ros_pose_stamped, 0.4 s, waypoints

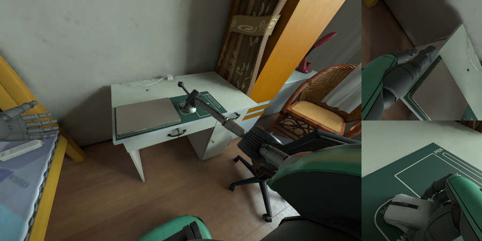R 698 -353 776, 42 17 -89, 41 -91 2, 33, tips 15 15 124, 15 82 125, 6 44 69, -10 40 61, -21 39 55. L 567 217 986, 41 -88 -25, -60 -47 65, 34, tips 69 -88 87, 32 -133 108, 6 -141 114, -21 -133 109, -46 -112 94. Base. Head -23 37. Camera 144 -34 1274, 63 -31 -71, -39 -92 6
right_pose: {position: {x: 0.6980, y: -0.3526, z: 0.7765}, orientation: {x: -0.951, y: -0.204, z: -0.230, w: 0.038}}
right_gripper: {position: 0.0327}
right_thumb: {thumb_x: 0.0155, thumb_y: 0.0151, thumb_z: 0.1243}
right_index: {index_x: 0.0151, index_y: 0.0816, index_z: 0.1255}
right_middle: {middle_x: 0.0061, middle_y: 0.0440, middle_z: 0.0690}
right_ring: {ring_x: -0.0096, ring_y: 0.0398, ring_z: 0.0610}
right_little: {little_x: -0.0206, little_y: 0.0391, little_z: 0.0547}
left_pose: {position: {x: 0.5672, y: 0.2172, z: 0.9864}, orientation: {x: 0.774, y: -0.154, z: 0.366, w: 0.493}}
left_gripper: {position: 0.0339}
left_thumb: {thumb_x: 0.0688, thumb_y: -0.0879, thumb_z: 0.0869}
left_index: {index_x: 0.0324, index_y: -0.1329, index_z: 0.1079}
left_middle: {middle_x: 0.0061, middle_y: -0.1408, middle_z: 0.1138}
left_ring: {ring_x: -0.0209, ring_y: -0.1329, ring_z: 0.1090}
left_little: {little_x: -0.0459, little_y: -0.1120, little_z: 0.0942}
base: {forward: 0.0000, left: 0.0000, turn_left: 0.000}
head: {pan: -0.402, tilt: 0.653}

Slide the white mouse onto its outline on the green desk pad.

right_pose: {position: {x: 0.7011, y: -0.3452, z: 0.7765}, orientation: {x: -0.962, y: -0.137, z: -0.233, w: 0.021}}
right_gripper: {position: 0.0169}
right_thumb: {thumb_x: 0.0153, thumb_y: 0.0234, thumb_z: 0.1235}
right_index: {index_x: 0.0159, index_y: 0.0728, index_z: 0.1253}
right_middle: {middle_x: 0.0061, middle_y: 0.0440, middle_z: 0.0652}
right_ring: {ring_x: -0.0095, ring_y: 0.0408, ring_z: 0.0574}
right_little: {little_x: -0.0210, little_y: 0.0402, little_z: 0.0523}
left_pose: {position: {x: 0.5670, y: 0.2172, z: 0.9863}, orientation: {x: 0.775, y: -0.153, z: 0.364, w: 0.493}}
left_thumb: {thumb_x: 0.0689, thumb_y: -0.0880, thumb_z: 0.0870}
left_index: {index_x: 0.0327, index_y: -0.1344, index_z: 0.1064}
left_ring: {ring_x: -0.0212, ring_y: -0.1322, ring_z: 0.1089}
left_little: {little_x: -0.0458, little_y: -0.1111, little_z: 0.0943}
base: {forward: 0.0003, left: -0.0001, turn_left: 0.000}
